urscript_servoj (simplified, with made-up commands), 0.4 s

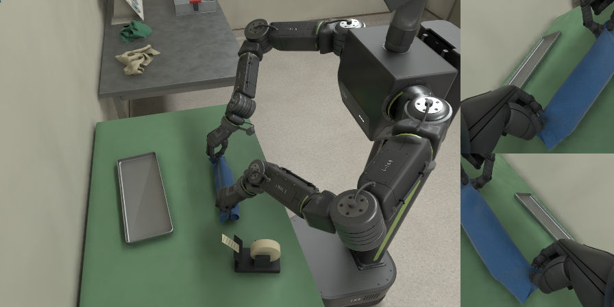R joints 79 42 -106 109 35 -54 75, 519 -110 48, 0 0 -100, 97 25 0, 0, tips 14 37 102, 19 49 104, 5 47 104, -9 36 47, -18 35 43. L joints 78 43 -105 108 36 -53 72, 522 115 48, 0 0 -100, -96 27 0, 0, tips 14 -36 102, 20 -49 105, 5 -47 104, -8 -36 47, -18 -35 43. Torso joints 726. Base. Camera 621 750 912, -12 -70 -70, -98 18 -2
right: servoj([1.3732, 0.7292, -1.8581, 1.8943, 0.6143, -0.9489, 1.3053])
right: rq_move(255)
right: set_thumb([0.014, 0.037, 0.102])
right: set_index([0.019, 0.049, 0.104])
right: set_middle([0.005, 0.047, 0.104])
right: set_ring([-0.009, 0.036, 0.047])
right: set_little([-0.018, 0.035, 0.043])
left: servoj([1.3564, 0.7462, -1.8353, 1.8828, 0.6268, -0.9269, 1.2533])
left: rq_move(255)
left: set_thumb([0.014, -0.036, 0.102])
left: set_index([0.020, -0.049, 0.105])
left: set_middle([0.005, -0.047, 0.104])
left: set_ring([-0.008, -0.036, 0.047])
left: set_little([-0.018, -0.035, 0.043])
set_torso([0.726])
set_base([0.000, 0.000, 0.0000])

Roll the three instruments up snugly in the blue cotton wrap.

right: servoj([1.3600, 0.7924, -1.8447, 2.0511, 0.4913, -1.0282, 1.3921])
right: rq_move(254)
right: set_thumb([0.014, 0.044, 0.100])
right: set_index([0.018, 0.044, 0.103])
right: set_middle([0.005, 0.043, 0.102])
left: servoj([1.3601, 0.8143, -1.8440, 2.0424, 0.4958, -0.9911, 1.3590])
left: rq_move(253)
left: set_thumb([0.014, -0.044, 0.099])
left: set_index([0.019, -0.044, 0.103])
left: set_middle([0.005, -0.043, 0.102])
left: set_ring([-0.009, -0.036, 0.047])
left: set_little([-0.018, -0.034, 0.043])
set_torso([0.725])
set_base([0.000, 0.000, -0.0002])
